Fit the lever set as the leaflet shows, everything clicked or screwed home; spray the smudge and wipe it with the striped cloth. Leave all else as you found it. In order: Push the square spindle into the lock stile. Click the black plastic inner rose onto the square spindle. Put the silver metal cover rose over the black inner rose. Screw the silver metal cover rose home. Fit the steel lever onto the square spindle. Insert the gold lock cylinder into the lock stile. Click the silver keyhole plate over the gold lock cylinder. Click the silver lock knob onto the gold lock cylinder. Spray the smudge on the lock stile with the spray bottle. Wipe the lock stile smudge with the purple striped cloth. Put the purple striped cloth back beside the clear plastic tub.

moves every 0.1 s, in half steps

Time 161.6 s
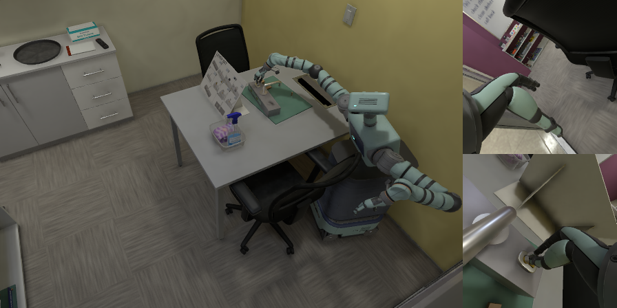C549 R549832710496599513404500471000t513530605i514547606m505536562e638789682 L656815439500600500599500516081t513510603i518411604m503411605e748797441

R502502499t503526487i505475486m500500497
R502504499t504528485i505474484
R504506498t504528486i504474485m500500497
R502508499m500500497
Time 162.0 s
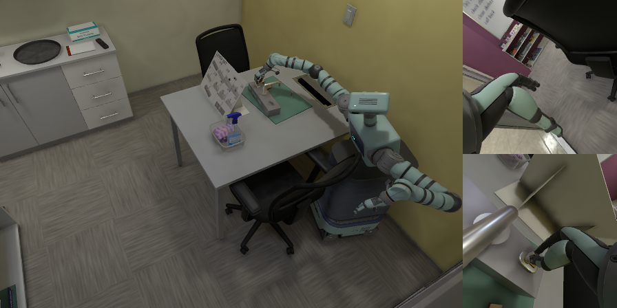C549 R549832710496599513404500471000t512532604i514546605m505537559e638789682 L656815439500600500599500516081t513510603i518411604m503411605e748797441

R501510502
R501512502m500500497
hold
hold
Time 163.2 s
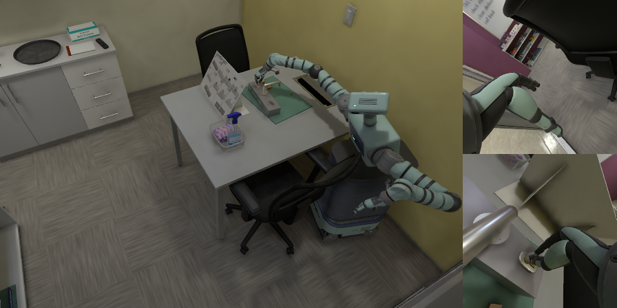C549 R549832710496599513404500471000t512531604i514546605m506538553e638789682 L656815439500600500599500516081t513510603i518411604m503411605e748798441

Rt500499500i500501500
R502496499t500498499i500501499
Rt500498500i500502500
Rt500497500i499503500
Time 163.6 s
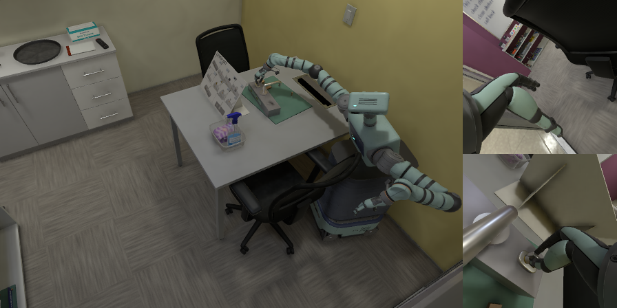C549 R549832710496599513404500471002t512528604i514549605m506537554e638789682 L656815439500600500599500516081t513510603i518411604m503411605e748797441

R502490499
R502466499t500492500i499508500m500500503
R504440494t501488500i500513500m500500504
R512426473500502500500t501487500i500514500m500500503
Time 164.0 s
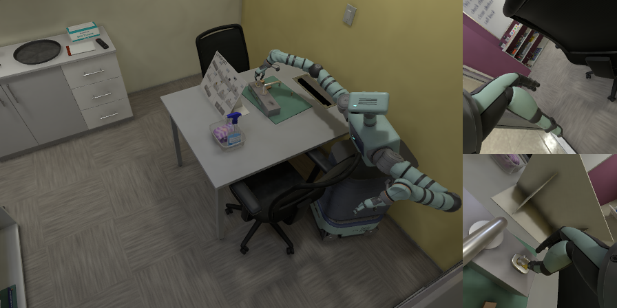C549 R549823709496599513404500471015t512520605i513558605m506536557e638788681 L656815439500600500599500516081t513510603i518411604m503411605e748797441

R521426449497504499500t501491500m500499503
R529438428497504499500m500500505
R532454415497504499500
R534466410497504499500
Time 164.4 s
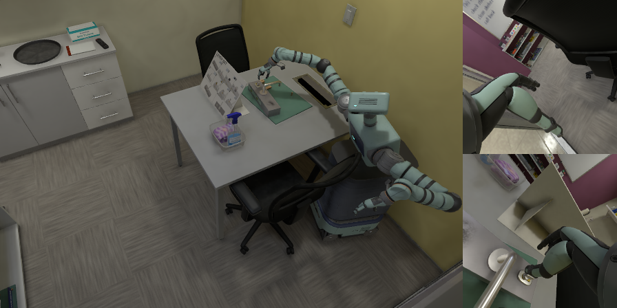C549 R555811692497599512403500475025t513513604i513565605m506536562e648780684 L656815439500600500599500516081t513510603i518411604m503411605e748797441

R533474408496504500500
R534478405496504500500
R534482405495504498500
R533484404495506498500
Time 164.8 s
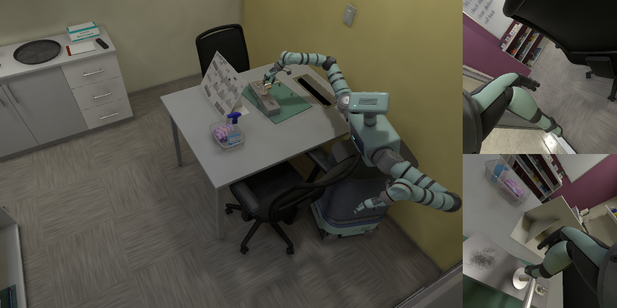C549 R562807671498599510402500479026t513513604i513566605m506536562e656776686 L656815439500600500599500516081t513510603i518411604m503411605e748797441

R533486404
R536488405496504500500
R535490403495506498500
R533492404495504498500
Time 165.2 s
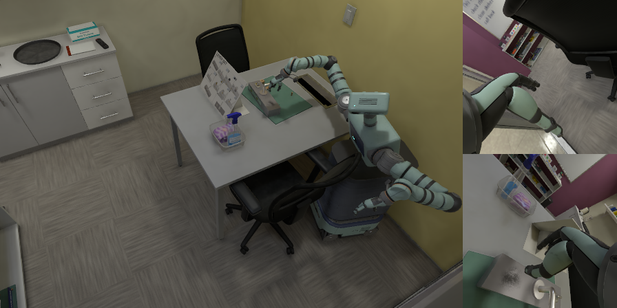C549 R569805650498600508401500483026t513513604i513566605m506536562e657775686 L656815439500600500599500516081t513510603i518411604m503411605e748797441

R533492404496504500500
R534494405497504499500
R534494405497504497500e455508488
R534494405495506498500
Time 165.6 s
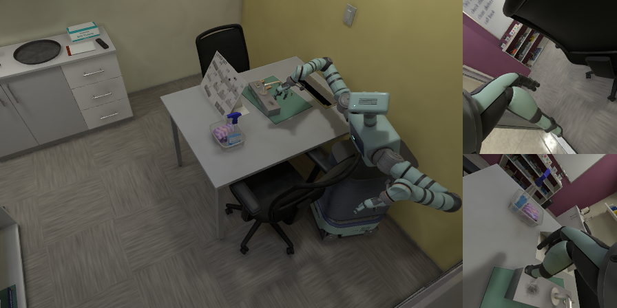C549 R576804628499600506401500486026t513513604i513566605m506536562e650777684 L656815439500600500599500516081t513510603i518411604m503411605e748797441

R534494405496506500500
R534496405497504499500
R534496405497504499500
R534498405496506500500
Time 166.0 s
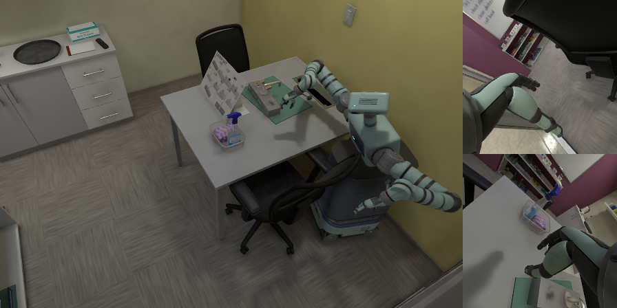C549 R583804607499600505400500490026t513513604i513566605m506536562e635777677 L656815439500600500599500516081t513510603i518411604m503411605e748797441

R534498405496506500500
R534496405495506498500e437474434
R535498407e441472424
R535498407497504499500
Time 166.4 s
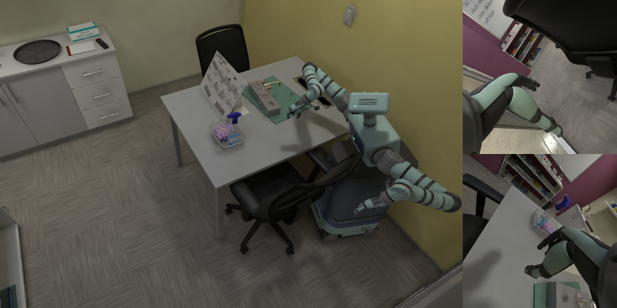C549 R591804585500600503400500494026t513513604i513566605m506536562e620772662 L656815439500600500599500516081t513510603i518411604m503411605e748798441

R534500410496506500500
R528500421
R524498436496504500500
R520498453
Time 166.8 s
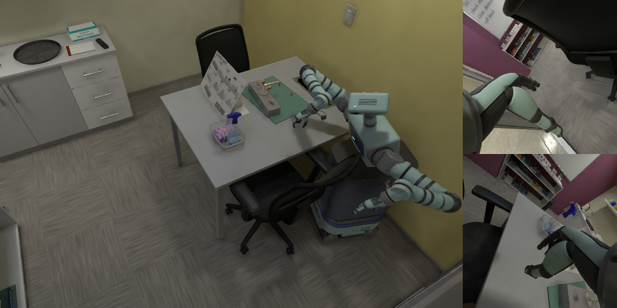C549 R596804568500600501400500498026t513513604i513566605m506536562e613765645 L656815439500600500599500516081t513510603i518411604m503411605e748798441

R516500467
R508498483
R503498497
hold
hold
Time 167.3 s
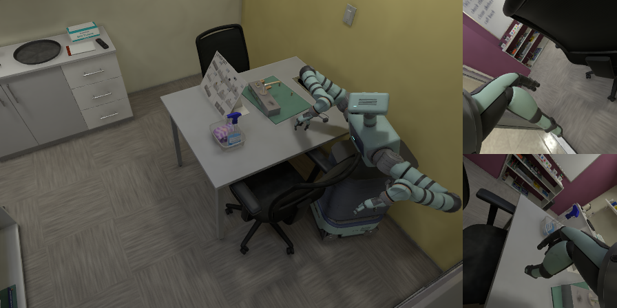C549 R597805565500600500400500498026t513513604i513566605m506536562e611764640 L656815439500600500599500516081t513510603i518411604m503411605e748798441

hold
R502496504500502500500
R503494503 L503492501
R503484503e509480500 L503484503e504478498
R503470503499500503500e520458504 L503474503e508460499
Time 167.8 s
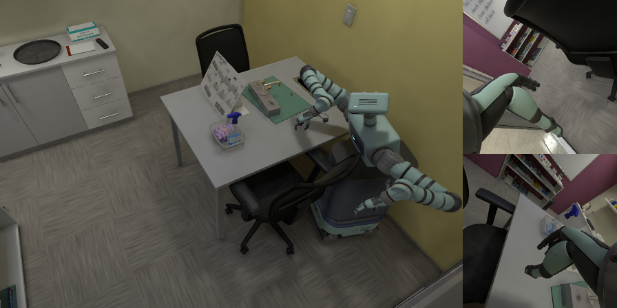C549 R597803565500600500400500499026t513513604i513566605m506536562e612761640 L656814439500600500599500516081t513510603i518411604m503411605e748796442

R506460504e524446504 L506462504499500503500e507448497
R505456502e525444502 L506454504e506444493
R503448501e525440502 L503448503e502440490
R501448502e523444503 L501450502e499442489
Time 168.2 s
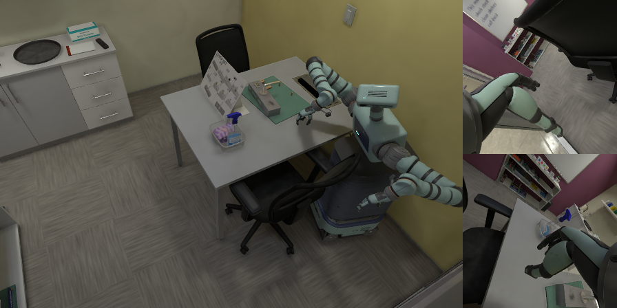C549 R598793565499600500400499499026t513513604i513566605m506536562e619748641 L657804439498600500599502516081t513510603i518411604m503411605e750784441

R501454502e521450502 L499454503e499446489
R502460504e516456501 L501458502e500452491
R502460504e515456500 L501458502e500454491
R503460501e514456498 L502460504e500454491
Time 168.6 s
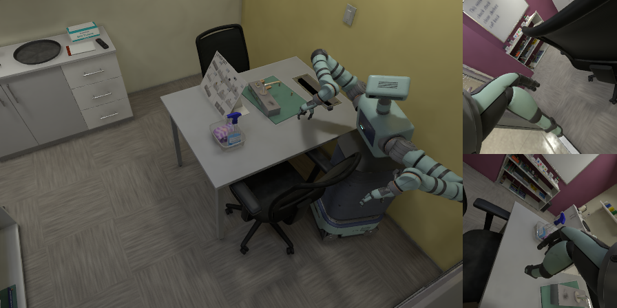C549 R598783565499600500400499499026t513513604i513566605m506536562e623736641 L657795439499600500599502516081t513510603i518411604m503411605e751772439

R503460501e514456498 L503458501e501452493
R501462502e513458500 L501458502e499454494
R502466504e511464499 L502464504e499460494
R502464504e511462499 L501462502e499460494
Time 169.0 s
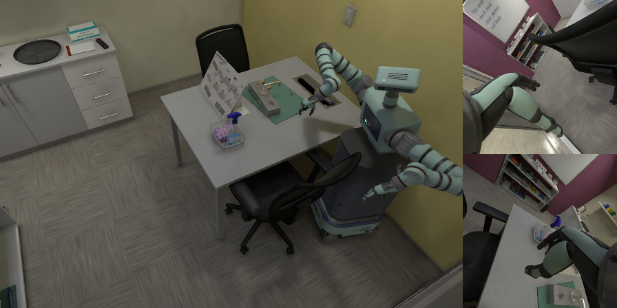C549 R598776565499600500400499499026t513513604i513566605m506536562e627727641 L657787439499600500599501516081t513510603i518411604m503411605e751763438

R499460503e513458499 L501460502e499458494
R501460502e513458499 L502460504e499456494
R501460502e513460499 L502458504e498456495
R501466502e510464498 L501464502e498462495
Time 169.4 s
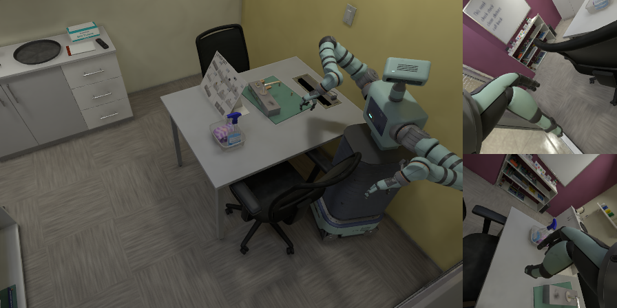C549 R598767565499600500400499499026t513513604i513566605m506536562e630717640 L657778439498600500599502516081t513510603i518411604m503411605e751753437

R502466504e508466499 L501466502e498464495
R501460502e510460498 L501458502e498458495
R501458502e512456497 L501456502e498456495
R502460504e512458497 L501458502e496458495
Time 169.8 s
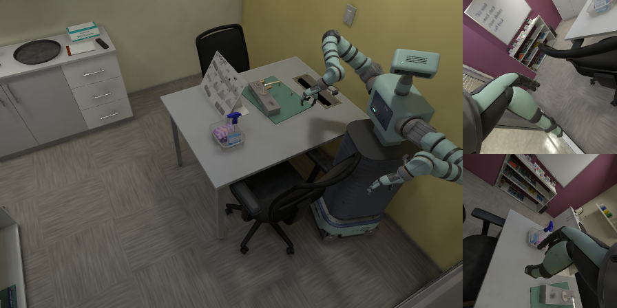C549 R598759565499600500400499499026t513513604i513566605m506536562e632708640 L656770439499600500599501516081t513510603i518411604m503411605e751744436

R502464504e510462498 L502462504e496462495
R499466503e507464497 L500464504499500498500e496464495
R499472503e505466496 L499468503e496466495
R499482503e503474497 L500480500e498476496
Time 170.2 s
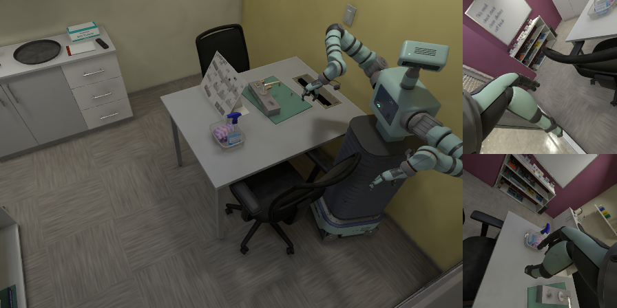C549 R598753565499600500400499499026t513513604i513566605m506536562e634700639 L656763439499600499599501516081t513510603i518411604m503411605e750736435

R501490502499500498500e501486497 L501490502e499490498
R501496502e501498497 L502496504500500500500e497502497
hold
hold
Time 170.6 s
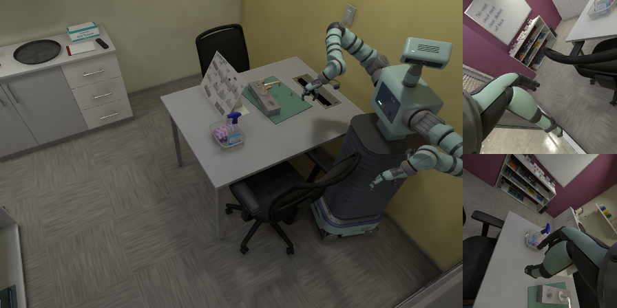C549 R597752565500600500400500499026t513513604i513566605m506536562e634698639 L656762439500600500599500516081t513510603i518411604m503411605e750735434

hold
hold
L503494503 B497507497
B492520491
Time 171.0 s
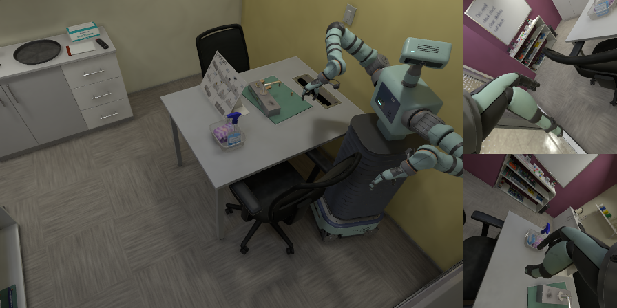C549 R597752565500600499400500499026t513513604i513566605m506536562e635698638 L656762439500600499599500515081t513510603i518411604m503411605e751735433

B488531485
B487533484
B489526488
B495513494
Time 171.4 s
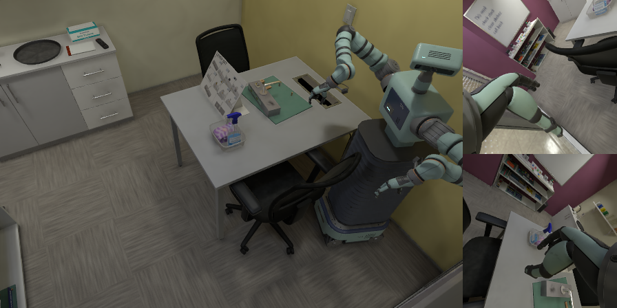C549 R605751557500600500400500503026t513513604i513566605m506536562e646698630 L658762429499600500599501512081t513510603i518411604m503411605e752735420

B498505492
B496506480
B493512466
B490517453
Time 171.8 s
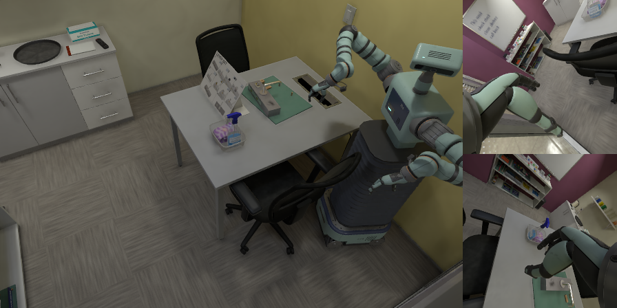C549 R606752563501600499400501508026t513513604i513566605m506536562e653698632 L653761432500600499600500506081t513510603i518411604m503411605e746735415

B488522443
B487526435
B486528431
B485527430
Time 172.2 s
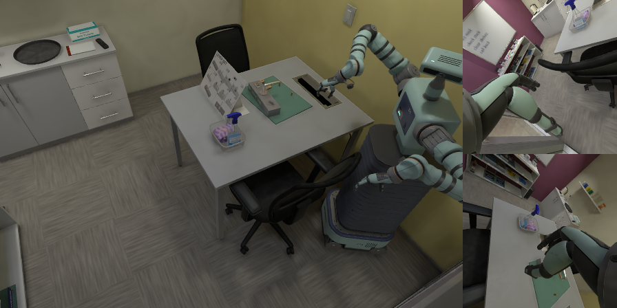C549 R620751572500600500404500528026t513513604i513566605m506536562e676698633 L638762435499600500599501486081t513510603i518411604m503411605e726735403

B486526431
B488525435
B489522443
B490517454
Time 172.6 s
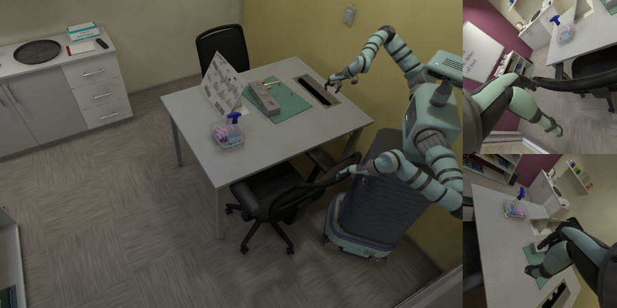C549 R630751583500600500411500545026t513513604i513566605m506536562e700698631 L624762445500600500595500468081t513510603i518411604m503411605e703735396

B492513466
R504498505 B496508480
B498504491
B497506489
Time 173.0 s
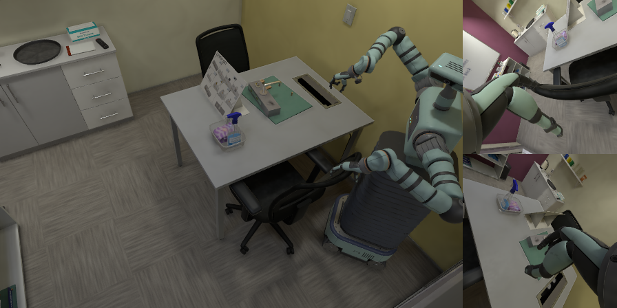C549 R637751586500600500415500553026t513513604i513566605m506536562e709698629 L618762449499600500591501459081t513510603i518411604m503411605e694735394

B492513476
B487521461
B484529449
B482535439
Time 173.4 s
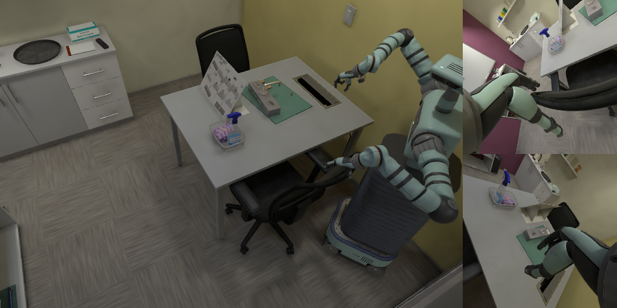C549 R647752589500600499422500562026t513513604i513566605m506536562e722698621 L612761454499600499586500449081t513510603i518411604m503411605e682736390

B480538433
B479539431
B480537433
B481534438
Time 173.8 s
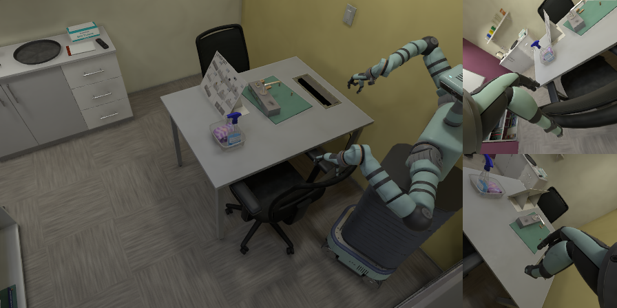C549 R663751586500600500437500577026t513513604i513566605m506536562e744698603 L601762461500600500574500433081t513510603i518411604m503411605e656735385

B484529448
B488523460
B492515473
B496507488
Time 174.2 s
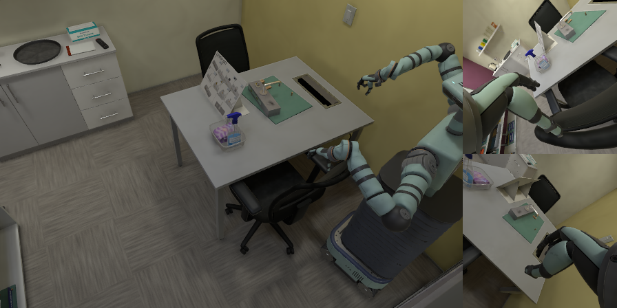C549 R672751583500600500447500585026t513513604i513566605m506536562e756698590 L595762468500600500564501424081t513510603i518411604m503411605e640735386

B498508494
B496518489
B493532480
B491544473
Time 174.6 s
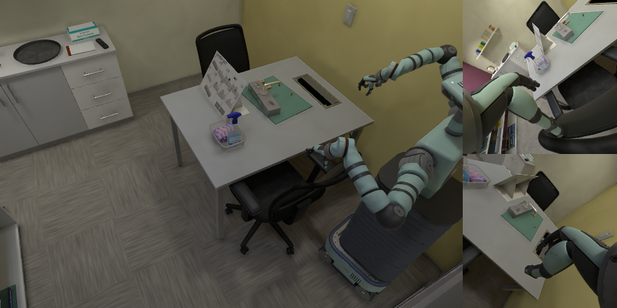C549 R674752582499600499451501587026t513513604i513566605m506536562e754698583 L592761470499600499561500421081t513510603i518411604m503411605e631735382

B490553468
B489557465
B489556465
B491551468
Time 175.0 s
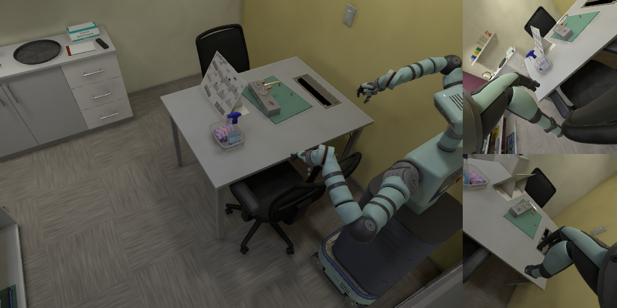C549 R665751565500600500460500592026t513513604i513566605m506536562e749698561 L572762462500600501553501415081t513510603i518411604m503411605e605735375

B492542473
B494531480
B497518489
hold
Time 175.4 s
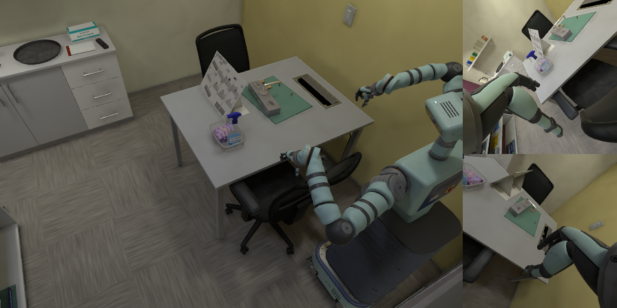C549 R662751559500600500466500594026t513513604i513566605m506536562e746698549 L562762462500600500547500412081t513510603i518411604m503411605e589735372

hold
hold
hold
hold
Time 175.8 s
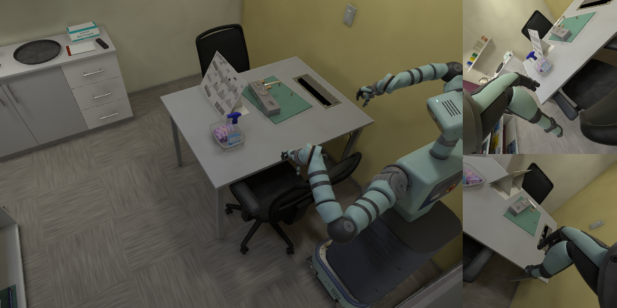C549 R663752560500600500466500594026t513513604i513566605m506536562e745698549 L564761463499600500547500412081t513510603i518411604m503411605e590735372

hold
hold
hold
hold
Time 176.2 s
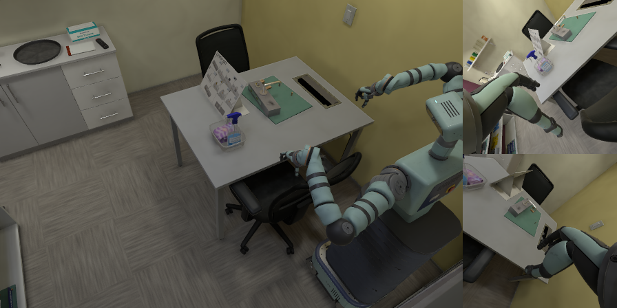C549 R662751559500600500466500594026t513513604i513566605m506536562e745698549 L563762462500600500547500412081t513510603i518411604m503411605e590735372

hold
B500501500
B500506500
B500514500
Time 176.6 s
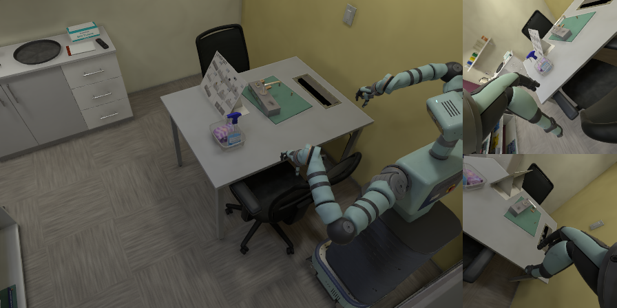C549 R662751559500600500466500594026t513513604i513566605m506536562e744698548 L563761462499600500547500412081t513510603i518411604m503411605e589735372

B500521500
B500528500
B499535501
B499541501
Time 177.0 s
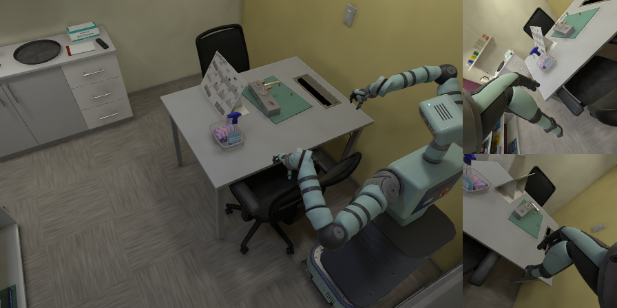C549 R651752554500600500466500594026t513513604i513566605m506536562e733698543 L552762456499600500548500412081t513510603i518411604m503411605e578735366

B500546500
B500552500
B499556501
B499560501
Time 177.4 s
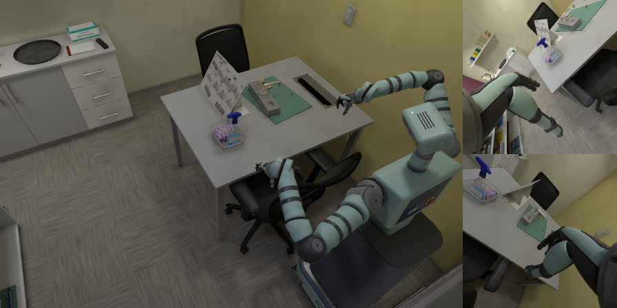C549 R634751544500600500466500594026t513513604i513566605m506536562e713698532 L535762447499600500548500412081t513510603i518411604m503411605e559735354

B500564500
B500566500
B499567501
B499569501
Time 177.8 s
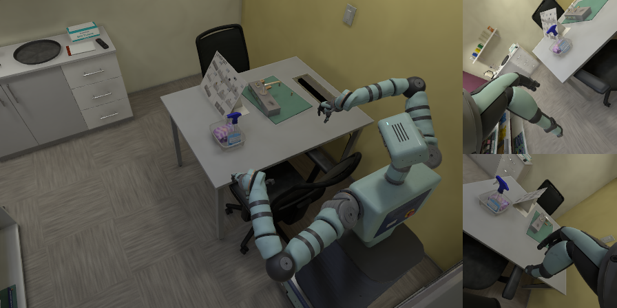C549 R605751528500600500465500594026t513513604i513566605m506536562e687698518 L506762431500600500548500412081t513510603i518411604m503411605e533735340

B499569501
B499568501
B499566500
B500564500
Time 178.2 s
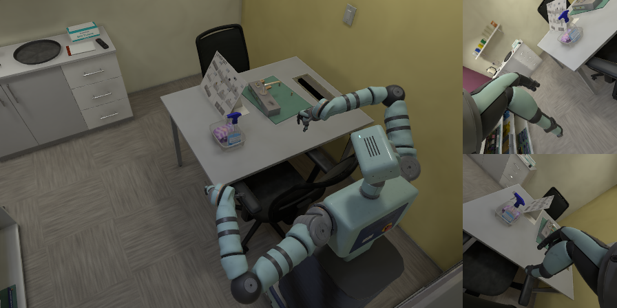C549 R581751514500600500465500594026t513513604i513566605m506536562e661698503 L482762417500600500548500412081t513510603i518411604m503411605e506735325

B500560501
B499556501
B499553500
B500547500
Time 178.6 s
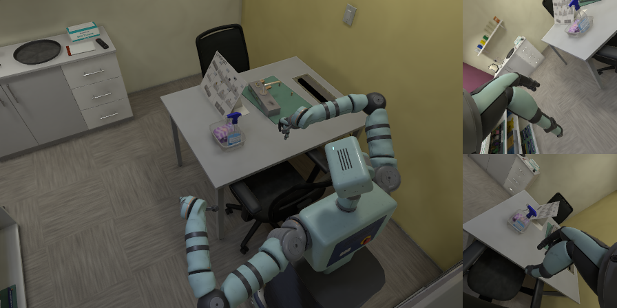C549 R558752502500600500465500594026t513513604i513566605m506536562e638698490 L459762404500600500548500412081t513510603i518411604m503411605e484735312

B500541501
B499536501
B500529500
B500521500
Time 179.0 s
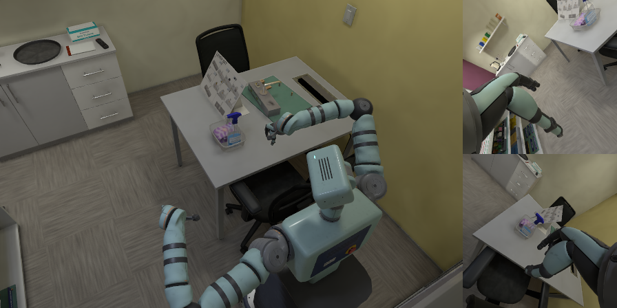C549 R541751492500600500465500594026t513513604i513566605m506536562e624698483 L442762394500600500548500412081t513510603i518411604m503411605e470735304

B500514500
B500507500
B501505500
B505510500
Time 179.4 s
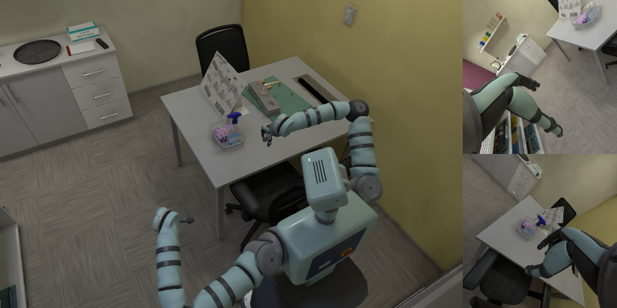C549 R537751490500600500465500594026t513513604i513566605m506536562e620698481 L439762392500600500548500412081t513510603i518411604m503411605e466735302

B510519500
B515528500
B520537500
B524544500
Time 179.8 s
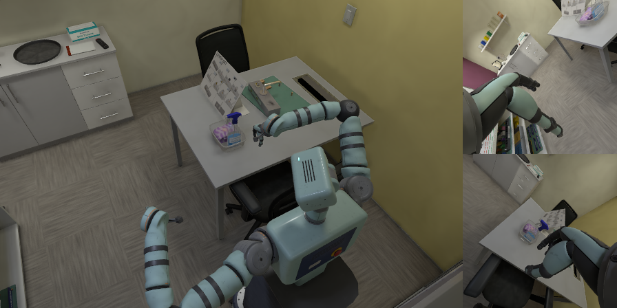C549 R525751490499600500465500594026t513513604i513566605m506536562e606698480 L426761392499600500548501412081t513510603i518411604m503411605e453735302

B526549500
B528554500
B530557500
B531557500
